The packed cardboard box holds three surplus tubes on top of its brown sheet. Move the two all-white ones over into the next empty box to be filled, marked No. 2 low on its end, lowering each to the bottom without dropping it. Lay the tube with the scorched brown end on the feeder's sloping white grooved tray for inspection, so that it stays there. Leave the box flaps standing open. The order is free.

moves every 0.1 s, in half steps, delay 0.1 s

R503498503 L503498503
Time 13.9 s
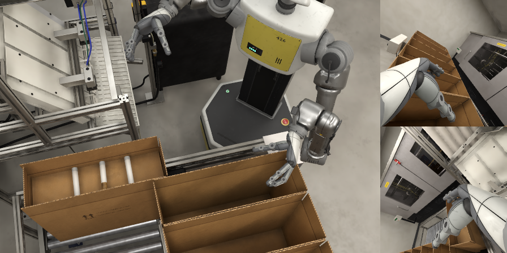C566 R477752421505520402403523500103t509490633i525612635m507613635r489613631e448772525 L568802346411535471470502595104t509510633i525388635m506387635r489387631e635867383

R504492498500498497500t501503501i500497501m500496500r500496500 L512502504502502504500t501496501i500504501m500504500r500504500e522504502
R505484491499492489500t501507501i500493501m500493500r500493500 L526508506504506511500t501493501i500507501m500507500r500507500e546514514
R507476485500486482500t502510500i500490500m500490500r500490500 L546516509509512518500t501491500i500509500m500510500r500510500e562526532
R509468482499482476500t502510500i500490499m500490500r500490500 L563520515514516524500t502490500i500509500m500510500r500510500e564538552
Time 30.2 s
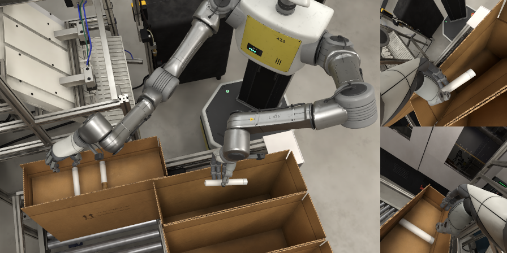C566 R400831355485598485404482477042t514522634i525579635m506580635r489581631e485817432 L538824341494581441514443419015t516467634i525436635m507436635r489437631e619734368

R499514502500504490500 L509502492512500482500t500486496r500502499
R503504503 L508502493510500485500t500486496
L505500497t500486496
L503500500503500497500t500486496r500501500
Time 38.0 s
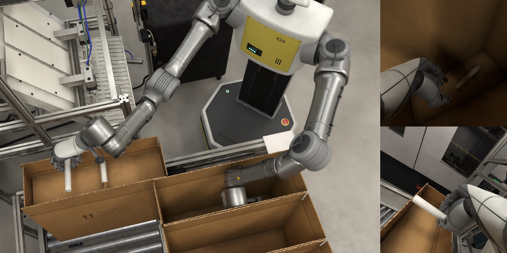C566 R403827356474595486406472484016t516532634i524564635m507564635r489563632e487824433 L555905332512588454521452415031t515473634i525426636m506426636r488425631e605780355

R560452534501510537500t500514496 L484390500497506500500e509430508
R569460538501512537500t500514496 L486392501497506500500e511436509
R577464542501512537500t500514496e512562530 L486390501497506500500e512436510
R582470546502512535500t500514496e496554540 L485392503497504500500e513442513
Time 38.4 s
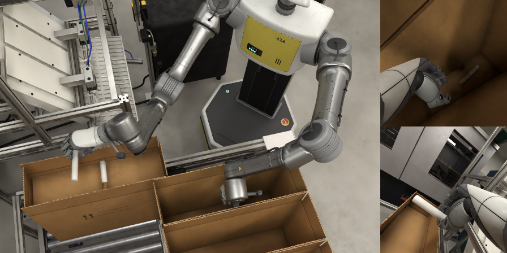C566 R415816363449585489415448491016t516532634i524564635m507564635r489563632e491839438 L552882332509587451517450415031t515473634i525426636m506426636r488425631e608763357

R585474551502512535500t500514496e496550540 L482392506497504500500e511446514
R588476551502510535500t500514496 L481392508497506500500e510448516
R591476550502510535500t500514496m500497499 L480392509498506499500e506452518
R589478552502512535500t500514496 L477394512498506499500e503458518
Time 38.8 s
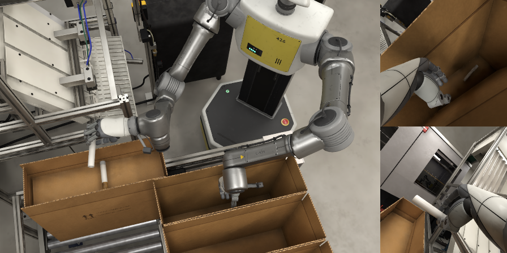C566 R432810374428569494431427496016t516532634i524564635m507564635r489563632e491849447 L548859333506586449514449415031t515473634i525426636m506426636r489425631e612750361

R583482550502510532500t499514496e524540522 L476394514500506500500e502460520
R576486546500510528500t499514496r500496498e520536519 L476398517495504503500t500502501i500497500m500497500r500497500e504454524
R568488540500508526500t499514496 L485404521484498510500t499505501i500495500m500494500r500494500e516438531
R558488534501508521500t499514496r500497499 L494414529476490517500t499505500i500495500r500495500e527424540
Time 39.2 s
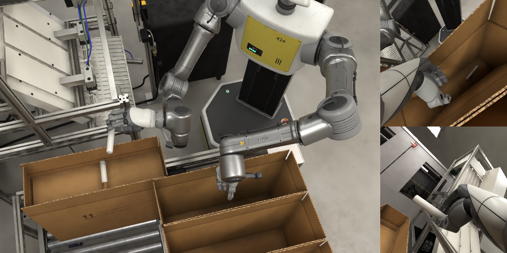C566 R448805384414551499449414501016t516532634i524564635m507564635r489562631e494857452 L543838336503584446512446416034t514474634i525424636m506424636r488424631e615738367

R546490529502506517500t499514496r500498499 L492418535474486523500e528422548
R534492522501504514500t499514496 L484422539477484525500e518426554
R517498511t499514496r500497499 L470424543481482526500e507434558
Rt499514496 L457428547487480528500e496442556
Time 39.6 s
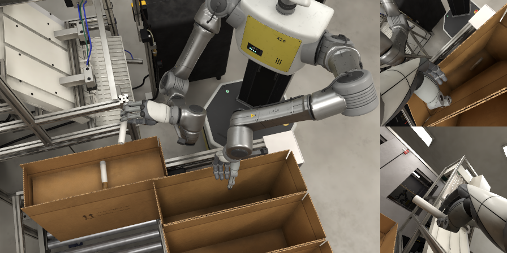C566 R456803389408540502460408501016t516532634i524564635m507564635r489563631e494859454 L540820342496573432530436429042t514479634i525420636m506420636r488420631e619721378

Rt499514496i500493498 L447434547494478529500e486456553
Rt499514496 L439438546500476528500
Rt499514496 L435446542504476529500
Rt499514496 L433452538507476529500e469482534
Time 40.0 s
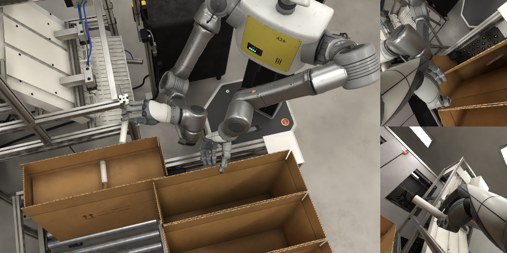C566 R456803389408540503460408501016t516532634i525564635m507564635r488563631e494859454 L528807352494570429554443439042t514479634i525420636m506420636r488420631e616712390

Rt499514496 L434458534511478527500e468488530
Rt499514496 L434462531514478527500
Rt499514496 L435468527517478527500
Rt499514496 L436472522517478527500
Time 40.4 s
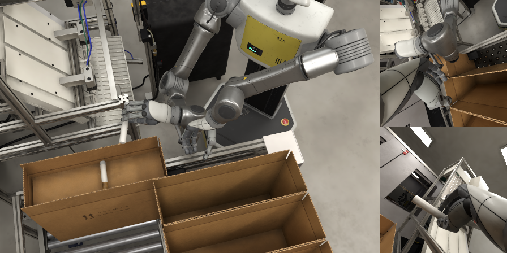C566 R456803389408540503460408501016t516532634i525564635m507564635r488563631e494859454 L513799359492575434574460446042t514479634i525420636m506420636r488420631e610710396

Rt499514496 L438478519518478525500
Rt499514496 L438482516521480525500e461510510
Rt499514496 L437488514522480523500e460516501
Rt499514496 L437490511524480522500e461522494
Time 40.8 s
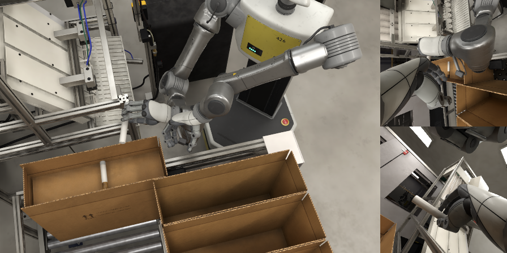C566 R456803389408540503460408501016t516532634i525564635m507564635r488563631e494859454 L499795363488582444587482454042t514479634i525420636m506420636r488420631e602711399

Rt499514496 L437492508524482522500e460528488
Rt499514496 L434494508526482521500e461536481
Rt499514496 L432494507529482518500e460544473
Rt499514496m499497499 L429496505529482516500
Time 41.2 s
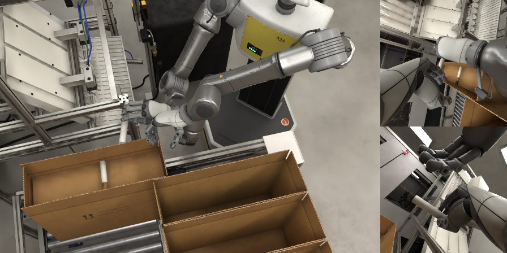C566 R456803389408540503460408501016t516532634i525564635m507564635r488563631e494859454 L484794365483589458594503466042t514479634i525420636m506420636r488420631e595717396

Rt499514496 L428494503531484512500
Rt499514496 L429494505531484510500
Rt499514496 L433494503529486508500
Rt499514496 L438494504526486506500
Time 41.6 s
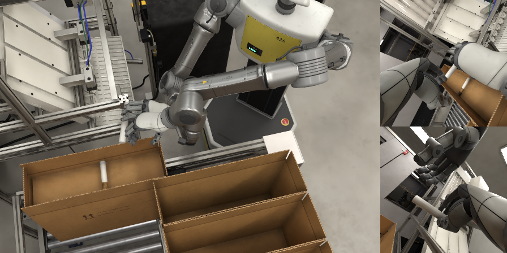C566 R456803389408540503460408501016t516532634i525564636m506564635r488563631e494859454 L469793367480595477597515480042t514479634i525420636m506420636r488420631e585730390

R503496503t499514496 L446496503525488505500e448564491
Rt499514496 L456498503520490504500
Rt499514496 L466500504516494503500
Rt499514496 L477500502512494502500
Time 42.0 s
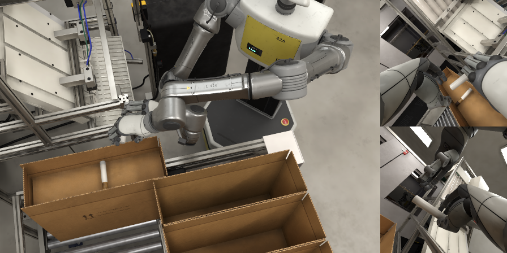C566 R456803389408540503460408501016t516532634i525564636m506564635r488563631e494859454 L457793368480598492598520491042t514479634i525420636m506420636r488420631e576740389

Rt499514496 L490500500
Rt499514496
Rt499514496
Rt499514496
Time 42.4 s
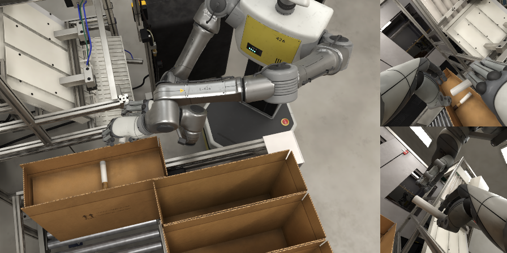C566 R456803389408540503460408501016t516532634i525564636m506564635r488563631e494859454 L454793368480598495598520494042t514479634i525420636m506420636r488420631e574742390

Rt499514496
Rt499514496
R501498498t498514496 L506498502
R503498497t498514496i498492497
Rt498514496
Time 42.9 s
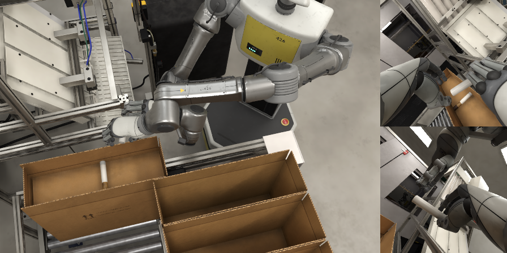C566 R456803389408540503460408501016t516532634i525564636m506564635r488563631e494859454 L455793368479598495598520494042t514479634i525420636m506420636r488420631e575742390

Rt498514496
Rt498514496
Rt498514496
Rt498514496 L502508510
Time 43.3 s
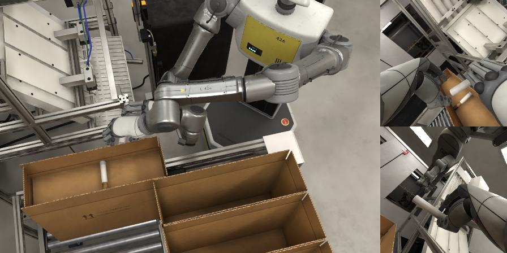C566 R456803389408540503460408501016t516532634i524564635m506564635r488562631e495859454 L455793368479598495598520494042t514479634i525420636m506420636r488420631e575742390

Rt498514496 L501524521t500499500i500501500m500501500
Rt498514496m500498499 L499532530t501495500i500505500m500505500r500504500
Rt498514496 L498534532502502501500t501494500i500506500m500506500r500505500
Rt498514496 L498526524i500506500m500506500r500505500
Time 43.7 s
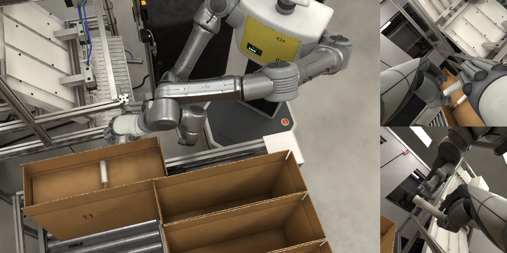C566 R456803389408540503460408501016t516532634i524564635m506564635r488562631e495859454 L454799373479598496598521494034t514475634i525425636m506424636r488423631e574742391

Rt498514496 L500518516t501496500i500506499m500506499r500505500
Rt498514496 L502508510t501496500i500506499m500506499r500505500
Rt498514496 Li500505500m500506500r500505500
Rt497514496 Lt501496500m500505500r500505500
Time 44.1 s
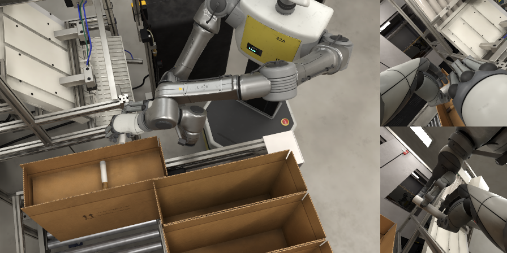C566 R456803389408540503460408501016t516532634i524564635m506564635r488562631e495859454 L453802375479598496598521493022t515470634i525432635m506432635r489429631e573742391

Rt497514496 Lt501496500i500504500m500505500r500505500
Rt497514496 Lt500501500i500505500m500501500r500505500
Rt497514496i500493498 Li500505500r500505500
Rt497513496 Lt501494499i500501499m500502499r500505500
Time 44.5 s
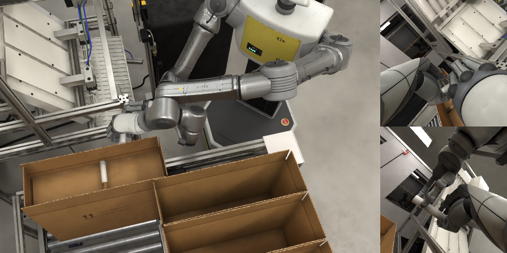C566 R456803389408540503460408501016t515532634i525564635m506564635r488563631e495859454 L453802375479598496598521493020t515471634i525435636m506434636r489436631e573742391

Rt499506499i500497499m500499500r500498499 Lt501487497i499503498m500503498r500504500
Rt500499500i499500500m499500500r500500499 Lt502482495i499505497m500504498r500502499
Ri499501500m500501500r500501500 Lt502484496i499506498r500503499
Lt501485496m500504499
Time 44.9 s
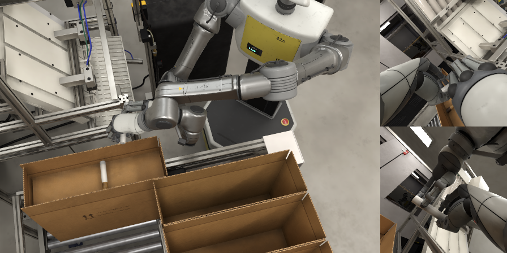C566 R456803389408540503460408501019t515530634i524565636m505565636r488563631e495859454 L453802375479598496598521493017t516468634i525435635m506435635r488437632e573742391

Rt500499500i500501500m500501500r500501500 Lt501485496r500503499
Ri500501500m500502500r500502500 Lt501486496r500504498
Rt499495500i500506500m500506500r500506500 Lt501486496i499507498
Rt499492500i500510500m500511500r500510500 Lt501486496r500503499
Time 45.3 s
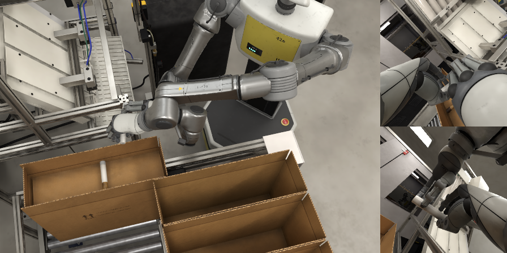C566 R456803389408540503460408501023t515528634i524568636m506568636r488566631e495859454 L453802375479598496598521493016t516468634i525435635m506435635r488438631e573742391

Rt499491500i500512500m501511500r500510500 Lt501486496r500502499
Rt499495500r500510500 Lt501486496
Rt500499500 Lt501486496
Rt500501500 Lt501486496
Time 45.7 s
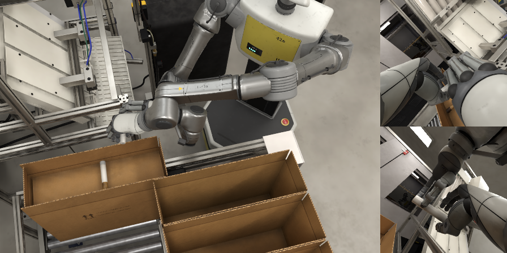C566 R456803389408540503460408501042t514521634i524580636m507579636r488579631e495859454 L453802375479598496598521493016t516468634i524435635m506435635r488437631e573742391

Lt501486496
R504496501 Lt501486496
Lt501486496
R507496501 Lt501486496
R506498502 L504498495t501486496
L504498485t501486496
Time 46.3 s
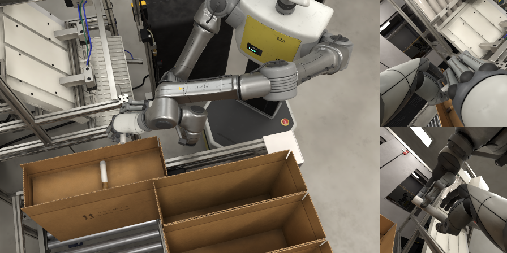C566 R456803389408540503460408501042t514522634i524580636m507579636r488580631e495859454 L453802375479598496598521493016t516468634i524435635m506435635r488437631e573742391

R502498504 L502498468t501486496e490530487
R502498507 L499496450t500486496
R504498511 L499496435t500486496
R504498511 L499496419t500486496
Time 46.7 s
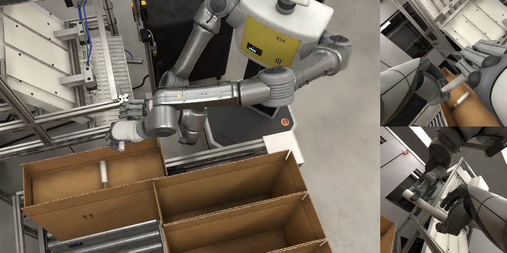C566 R456803390408540503460408501042t514522634i524580636m507579636r488580631e495859455 L452802365479598496598521493016t516468634i524435635m506435635r488437631e571750388

R499504507497496500500 L506500433493506497500t500486496
R492516501494488501500 L515506466484516492500t500486496
R484530495490480500500 L527506489477524487500t500486496
R478540490488472498500 L539510493477526484500t500486496
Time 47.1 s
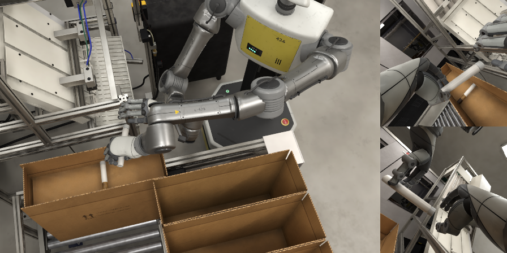C566 R454807390409540494459409501042t514522634i524580636m507579636r488580631e494862460 L454803355484598489597514481016t516468634i524435635m506435635r488437631e568758387

R473546486487466497500 L554516487478526482500t500486496e510500488
R470548483487464497500 L564520482481526482500t500486496e522494479
R467546484488464496500 L572522478482528481500t500486496e527494473
R465542482489464491500 L577524478484528479500t500486496e528496471
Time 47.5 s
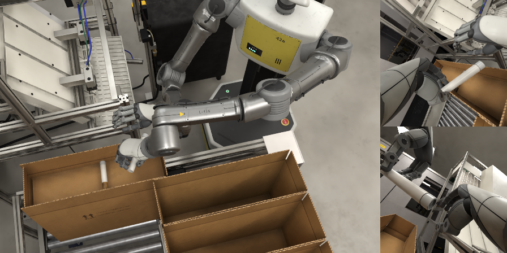C566 R448817385415541468457410499042t514522634i524580636m507579636r488580631e490868473 L466807350493597476592497462016t516468634i524435635m506435635r488437631e574756382

R465536482492462488500 L582526479485526477500t500486496
R465532482493462487500 L583528480485526477500t500486496
R467526481494464482500 L586530477485528477500t500486496
R466522478498468477500e469486532 L589530477483528476500t500486496e537494473
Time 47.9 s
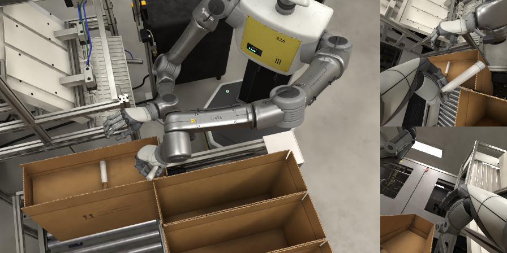C566 R440825380431547445448415491042t514522634i524580636m507579636r488580631e485869484 L483813344502594465581478446016t516468634i524435635m506435635r488437631e583753375

R469516475502470476500e465478518 L591530476485526477500t500486496e536490478
R472512475506474474500e465472505 L590530478485526477500t500486496e538492479
R476508473511480470500 L589530479486526476500t500486496e535496479
R481502469514484467500 L583528480488522477500t500486496e532498482
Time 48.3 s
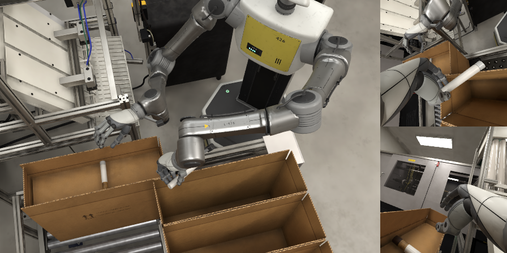C566 R435829374452561437436427477042t514522634i524580636m507579636r488580631e478864486 L501820339509588454564459435016t516468634i524435635m506435635r488437631e593749370

R487500469516490467500 L575524481490520481500t499486496e528500484
R492500468521496468500 L564520485490518484500t499486496e523500488
R495498468524502470500 L554516487493514487500t499486496e518500491
R500498469525508472500 L543514491494510488500t499486496
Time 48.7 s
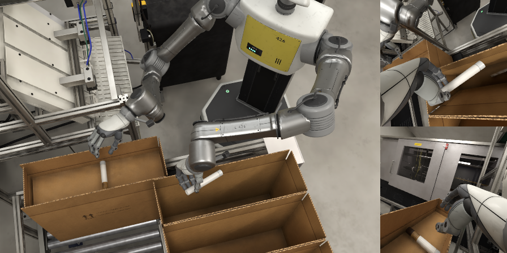C566 R433831367471578445422448466042t514522634i524580636m507579636r488580631e473855477 L515825335512583446550448431016t516468634i524435635m506435635r488437631e600747367

R500498469525512472500 L529508496496506492500t499486496
R500498469527514473500 L514502499t499486496
R497498472527516476500 Lt499486496
R496498473526518480500 L503498503500500500500t499486496
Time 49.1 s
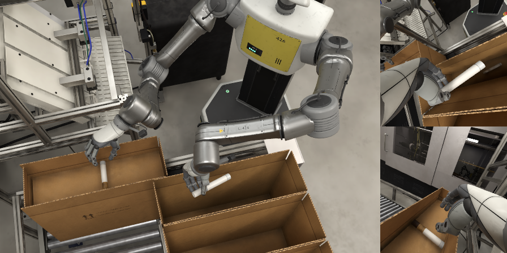C566 R432832361484592463410471467042t514522634i524580636m507579636r488580631e474845461 L518826334513582444546445430016t516468634i524435635m506435635r488437631e601747366

R490498477525518482500 Lt499486496
R488498480524518483500 Lt499486496
R487498484520516485500 Lt499486496
R486498489517514488500 Lt499486496
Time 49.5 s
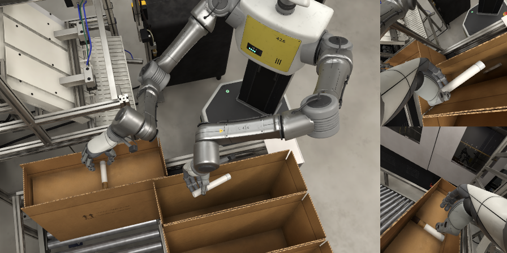C566 R430833357493598481404488475042t514522634i524580636m507579636r488580631e476833448 L518826334513582444546445430016t516468634i524435635m506435635r488437631e601747366

R485498493513512490500 Lt499486496
R485496496512510492500 Lt499486496
R491496498507506495500 Lt499486496
Lt499486496
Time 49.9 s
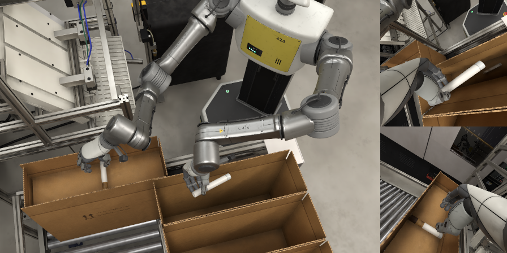C566 R427833356499599490402497481042t514522634i524580636m507579636r488580631e477824442 L518826334513582444546445430016t516468634i524435635m506435635r488437631e601747366

Lt499486496
R503498503502500501500 Lt499486496
Lt499486496
R502498501500500500500 Lt499486496
Lt498487496e488500506
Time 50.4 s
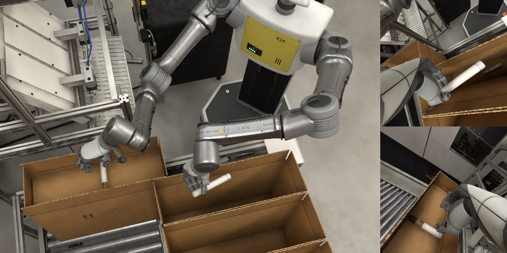C566 R427833356499600490402497481042t514522634i524580636m507579636r488580631e477824442 L518826334513582444546445430016t516468634i524435635m506435635r488437631e601747366

Lt498487496e478484521
Lt498486496e470474530
Lt498486496e468474533
Lt498487496e474484523
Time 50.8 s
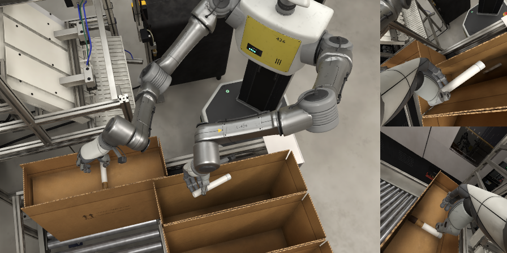C566 R427833356499599490402497481042t514522634i524580636m507579636r488580631e477824442 L518826334513582444546445430016t516468634i524435635m506435635r488437631e597741372

Lt498487496
L503498500t498487496
Lt498487496
Lt498487496
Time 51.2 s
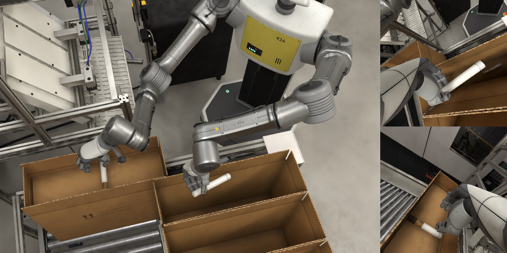C566 R427833356499599490402497481042t514522634i524580636m507579636r488580631e477824442 L518826334513582444546445430016t516468634i524435635m506435635r488437631e596739373

R503498503 Lt498487496
R504516501 L508512499t498487496
R504542498 L515534494502498501500t498487496i500506498
R505570497 L522560489503496503500t498487496e497532482
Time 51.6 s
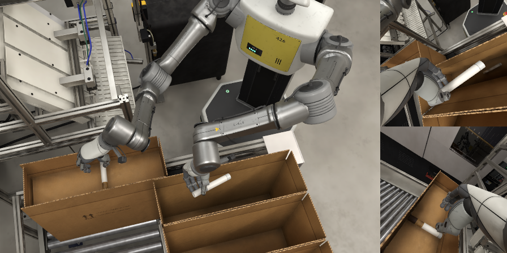C566 R427836356499599490402497481042t514522634i524580636m507579636r488580631e478827442 L519828334513582444546445430016t516468634i524435635m506435635r488437631e597741372

R505586494 L527578486504494501500t498487497
R505588494e512536510 L531588487503494500500t498487497r501503499
R505580494t500501500i500499500m500499500r500499500e511528509 L533592488503494500500t498487496
R505564497t501504500i500495500m500495500r500496500 L532594492504494501500t498486496
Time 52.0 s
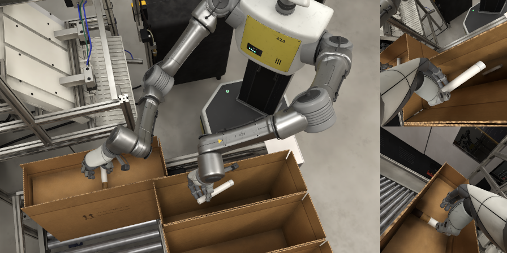C566 R427854354499600490402497481041t514522634i524580636m507579636r488580631e480834445 L524845331516583447549447431016t516468634i525435635m506435635r489437631e597748368

R504546498t501505500i500494500m500494500r500495500 L529596493504492501500t498486496e493558477
R504530498t501505500i500494500m500494500r500495500 L525598495504494501500t498487496m500505498e488564480
R503518500t501504500i500494500m500494500r500495500 L521600496504496501500t498487496e488572480
R502510501t501504500i500494500m500494500r500495500 L518600500507496501500t498487496e491578480
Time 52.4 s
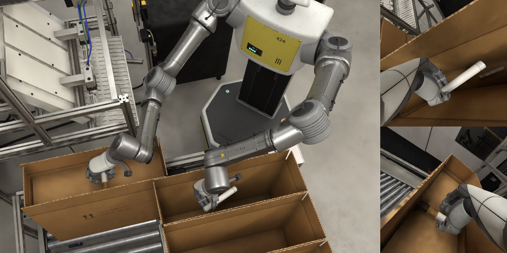C566 R428863353499600490402497481029t515527634i524573636m507572636r488574631e482838445 L530866329518585451553449432016t516468634i525435635m506435635r489437631e596760364

R502502501t501504500i500494500m500494500r500495500 L518598500507494501500t498487496e490582481
Rt501504500i500494499m500494499r500495500 L517598501506494499500t498487496e490586484
Rt501504500i500494499m500494499r500495500 L517600501504496501500t498486496e490590487
Rt500501500i500499500m500499500r500494500 L518598500504496501500t498486496e490592490
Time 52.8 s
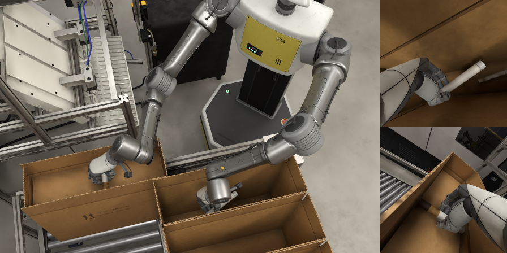C566 R428864353499599490402497481019t515530634i524566635m507566636r488568631e482838445 L533888329521587456555453431016t516468634i525435635m506435635r489437631e594776360

Rt501507498i500498499m500499499r500493500 L520600501504496501500t498487496e494592495
Rt501513496i499495498m500498498 L520598501502496501500t498487496e497590497
Rt501515495i499493497m500496498r500497499 L523598500500494503500t498487496e497592500
Rt501514496r500496499 L524598502502494501500t498487496e497592507
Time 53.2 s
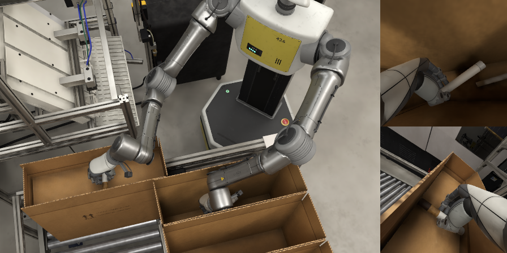C566 R428864353499599490402497481017t515532634i524565635m507565635r488563632e482838445 L537909328522589459558455432016t516468634i525435635m506435635r489437631e593793360

Rt501513497i499492498 L527598501500494500500t498487497
Rt501513497 L529594503499494502500t498487497
Rt501514496 L531586500499494502500t498486496
Rt501514496 L533578501500494503500t498486496
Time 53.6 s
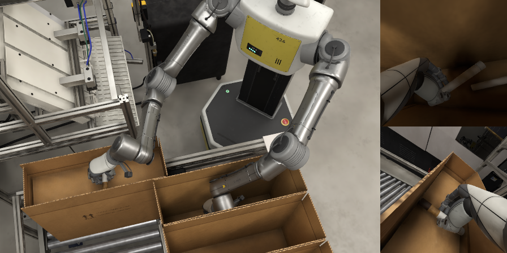C566 R428864353499599490402497481017t515532634i524565635m507565635r488562632e482838445 L542930328524589461561455435016t516468634i525435635m506435635r489437631e594811362

Rt501514496 L533566504500492503500t498486496e509568515
Rt501514496r501496498 L529552506500492503500t498486496
Rt501514496 L526542509500494500500t499488497m500504498r500502499
Rt501514496 L524532509500494500500t499495499i500502499m500502499r500501500
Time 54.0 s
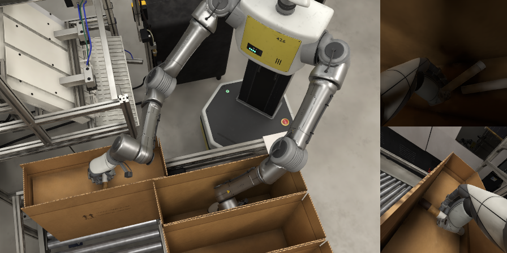C566 R428864353499599490402497481016t515532634i524565635m507565635r489562632e482838445 L549944329525590463565457437016t516468634i525435635m506435635r489437631e597822364

Rt501514496m499497499r500497499 L518524509502496501500t500501500i500499500m500499500r500499500
Rt501514496 L511512506502498501500
Rt501514496 Li500499500m500499500r500499500
Rt501514496 L500496503t500500499i500499500m500499500r500499500
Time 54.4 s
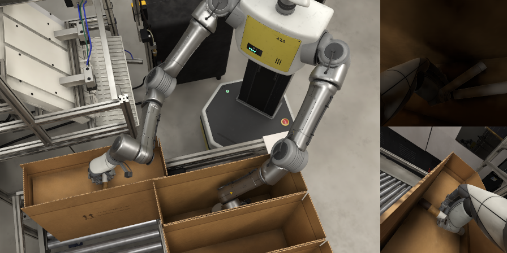C566 R428864353499599490402497481016t515532634i524565635m506565635r489562632e482838445 L552949330526590465567457439020t515470634i525434635m507434635r489436631e598825364

Rt501514496 Lt500501500i500498500m500498500r500498500
Rt501514496 Lt499505500i500494500m500494500r500494500
Rt501514496 Li500494500m500493500r500491500
Rt501514496 Lt500502500i500494500r500492500
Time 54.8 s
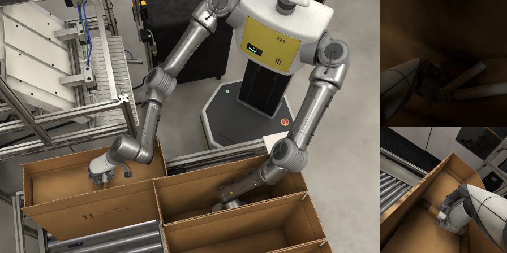C566 R428864353499599490402497481016t515532634i524565635m506565635r489562632e482838445 L551949330526590465567457439026t515473634i525431635m507430635r489431631e598825364

Rt500514496 Li500495501
Rt500514496r500496498 Lt500499500i500495501
R502494501t500514496 L499494502i500495501
R503484500t500514496 L493484499498502499500i500494501
